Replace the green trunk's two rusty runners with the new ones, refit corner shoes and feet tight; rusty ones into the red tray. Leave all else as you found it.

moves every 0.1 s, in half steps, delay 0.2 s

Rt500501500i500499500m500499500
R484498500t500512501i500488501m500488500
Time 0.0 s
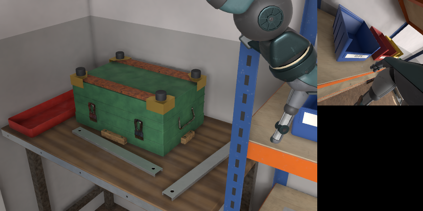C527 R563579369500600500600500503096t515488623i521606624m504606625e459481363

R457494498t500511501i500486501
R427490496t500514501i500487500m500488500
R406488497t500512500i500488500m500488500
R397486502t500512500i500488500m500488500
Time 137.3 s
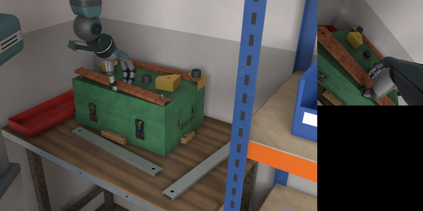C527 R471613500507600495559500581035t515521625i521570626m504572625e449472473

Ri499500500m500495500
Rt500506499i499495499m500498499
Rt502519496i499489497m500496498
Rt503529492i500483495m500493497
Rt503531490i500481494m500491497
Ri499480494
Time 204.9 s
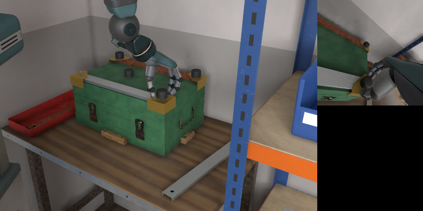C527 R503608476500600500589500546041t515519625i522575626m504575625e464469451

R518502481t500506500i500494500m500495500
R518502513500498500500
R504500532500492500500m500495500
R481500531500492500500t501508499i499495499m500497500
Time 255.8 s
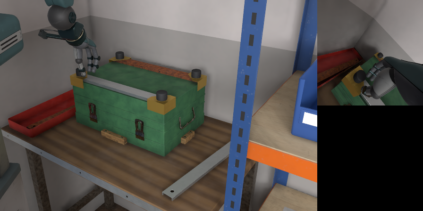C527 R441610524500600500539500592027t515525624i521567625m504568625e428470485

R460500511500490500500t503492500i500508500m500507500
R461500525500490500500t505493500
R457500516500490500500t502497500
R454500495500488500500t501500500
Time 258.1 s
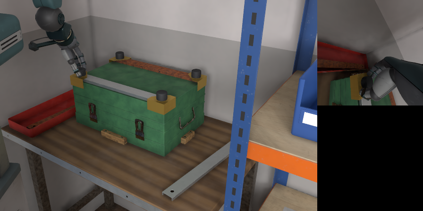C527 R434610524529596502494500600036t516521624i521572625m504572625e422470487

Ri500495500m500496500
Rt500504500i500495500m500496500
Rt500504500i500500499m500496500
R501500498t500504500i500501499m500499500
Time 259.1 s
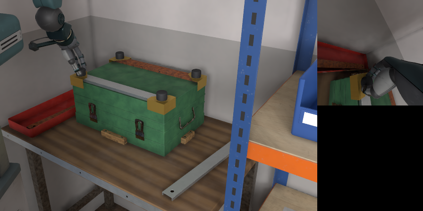C527 R434610524529596502494500600024t515528624i521566625m504566625e422470487

R506498500506526518500t504523492i499484494m501492497
R506498500507528519500
R507498498507528519500
R507498498506528521500
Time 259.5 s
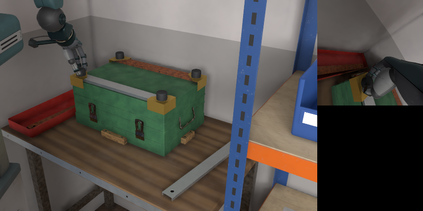C527 R434610524516599502512496599023t513528624i522565625m504567625e423471487

R507498498506528521500
R507498498507528519500
R507498498507528519500t508522493i498484495
R507498498507528519500
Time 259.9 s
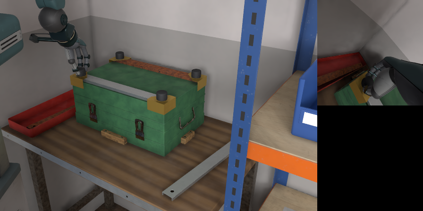C527 R434610524503600504532495595022t512529623i522565625m505567625e424471487

R508498496507528519500
R508498496507528519500t510522492
R508498496507528519500
R507498495507526519500
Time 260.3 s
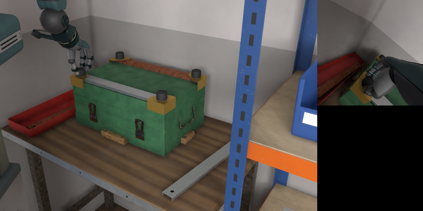C527 R434610524491599510550496587022t512529623i523565626m504567625e426471486

R507498495507524516500
R505498497504516511500t511522493
hold
hold
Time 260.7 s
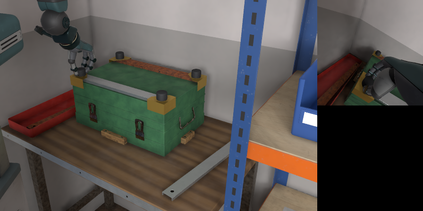C527 R434610525481597517564499577022t512529623i523565626m504567624e427472487

R500500500500500500500
Rt512523492
hold
hold
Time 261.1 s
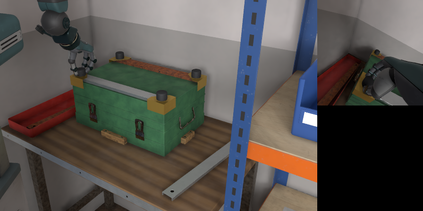C527 R434610525481597517564499577022t512528623i523565626m504567624e427472487

R500500500500500500500t514523492
hold
hold
Rt514523492i497483494
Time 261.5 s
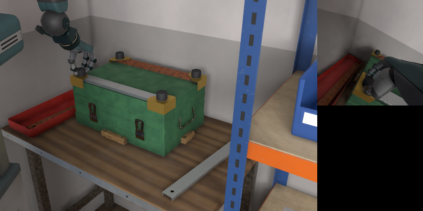C527 R434610525481597517564499577022t513528623i523565626m504567624e426472487

Rt513522493m500492498
R501498498498496496500t507511498i499492498m500496499
R503498497493486489500t499500500i501500500m501500500
R501496498491476482500t500498500i501502500m501502500
R500496500491472479500t499496500i500504500m500504500
R499498502492470478500t500494500i499507499m500507500
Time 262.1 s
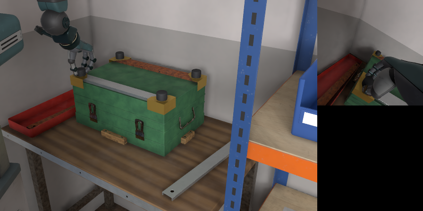C527 R434610524485598513558498582025t513527624i523566626m504568625e426471486

R497500500492470478500t501494500i498507499
R497500500492470478500t502497500i498504499m500501500
R496500502492470478500i499501500
R495500503492470478500m500498501
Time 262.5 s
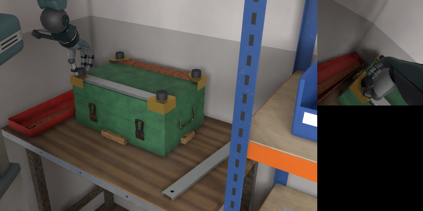C527 R434610524499600505538495592038t513521624i522574625m504575625e425471486

R494500500492470478500t501500501
R494500500492470478500i500499500
R494500500492468478500
R494500500494470479500
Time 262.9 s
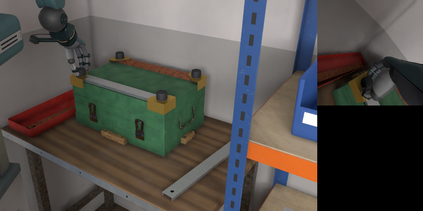C527 R434610524514599502516496599038t515521624i521574625m504573626e423470487

R496502499495474481500
R498502499496482486500
hold
hold
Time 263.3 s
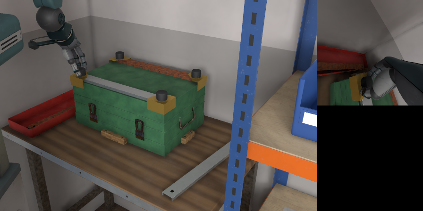C527 R434610524528596502495499600037t515521625i521573625m504573626e422471487

Rt500502500m500498500
R500500500500500500500t500506500i500496500m500494500
hold
Rt500506500i500496500m500494500
Rt500505499i500496500m500499499
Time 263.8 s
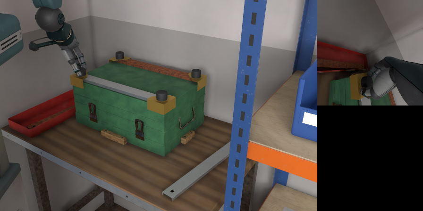C527 R434610524529596502494500600031t515524625i521571625m504569626e422470487

Rt500500499i500496500
Rt500502499i499500500m500498499
Rt501512497i500494498m500494498
Rt502522494i500488497m500491498
Rt503527491i500484495m500490497
hold
R500498500502506504500m501490496
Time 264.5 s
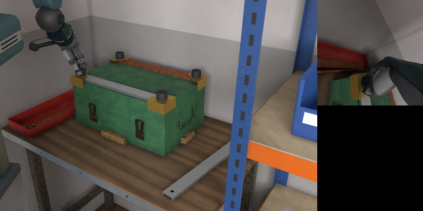C527 R434610524529596502494500600023t515528624i522567625m504566625e422471487

R502498501504516511500
R502496501506524518500
R503496500506528521500
R504496501507528519500
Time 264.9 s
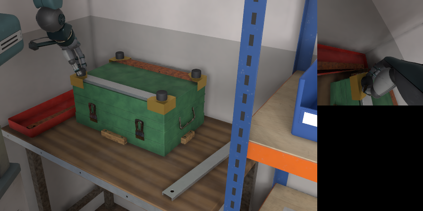C527 R434610524523597501503498600023t513528624i522566625m505566625e422471487

R504496501507528519500
R506496500507528519500t509526491
R506496500507528519500
R506496500507528519500t512526491
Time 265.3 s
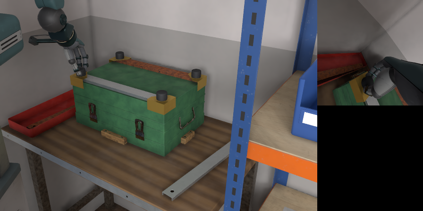C527 R434610524509600503523495597022t509529624i523565625m505567625e424471487

R506496500507528519500
R507498498507528519500t514526491
R508498496507528519500
R508498496507528519500
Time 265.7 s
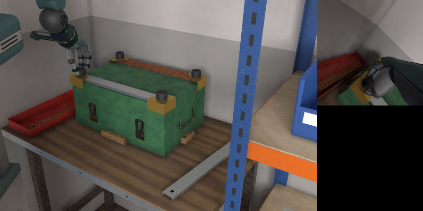C527 R434610524496600507542495591022t511529624i523564625m505567625e425471487

R509498495507528519500
R509498495507528519500
R509498495506526518500t512525491i497488496m499488496
R509498495504520514500
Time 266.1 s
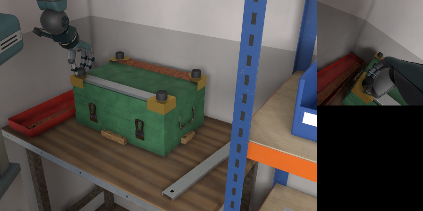C527 R434610525485598514558498581022t512529624i523564625m505568625e426472487

hold
Rt513526490
hold
R501500498500500500500
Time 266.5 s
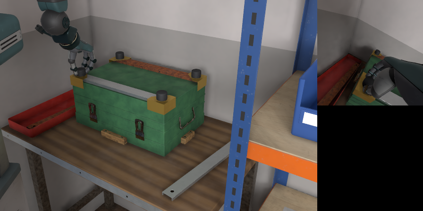C527 R434610525480597517564500576022t512529624i522564625m504567625e427472486

Rt514526490
hold
hold
hold
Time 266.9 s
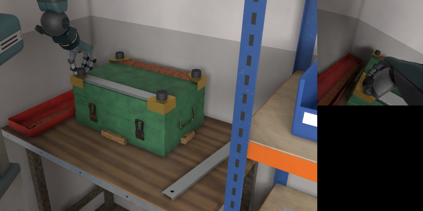C527 R434610525481597517564499577022t515529624i521564625m503567625e426472487

R505498497t506514496i499493498m501493498
R508496494499504502500t500501500i500499500m500499500
Rt499498500i500502500m500502500
Rt500497500i500504500m499504500
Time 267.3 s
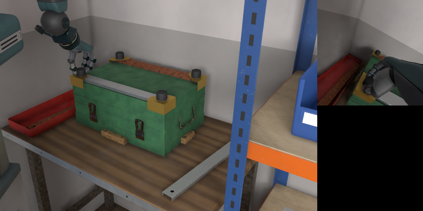C527 R434610525481597517564499577023t515528624i521565625m504568625e426472486

R505498494t500491500i500509500m500509500
Rt500489500i499511500
Rt500492500m501504500
Rt500497500i500503500
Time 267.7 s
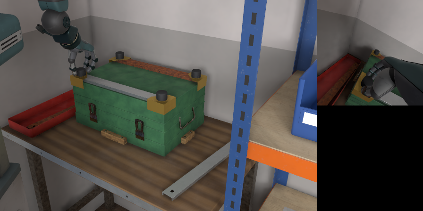C527 R435609524480597517565500576040t515520624i521574625m503576625e427471486

R500500500498494496500t500501500i500498500m500499500
R499500502496484489500m500499500
R496500502494474482500
R496500502492470478500t500501500
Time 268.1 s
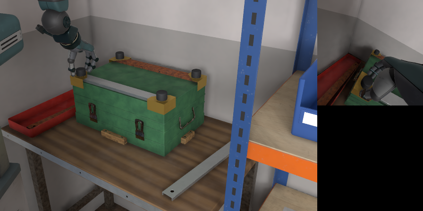C527 R435609524483598514561499579044t515517624i521576625m504576625e427471486

R497498500492470478500
R497498500492470478500
R496500502492468478500
R496500502492468478500
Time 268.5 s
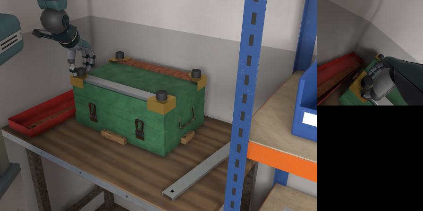C527 R435609524497600507542495591043t515518624i521575625m504576625e425471486

R496500502492470478500
R496500499492470478500
R496500499492470478500
R496500499492470478500
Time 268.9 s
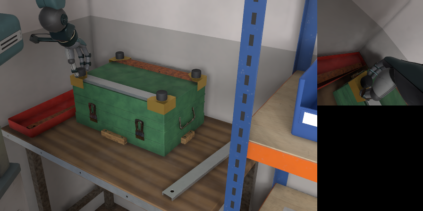C527 R435609524512599502520495598042t515518624i521575625m504576625e424470486

R497502500494470479500
R497502500493474481500
R497500500496480486500
hold
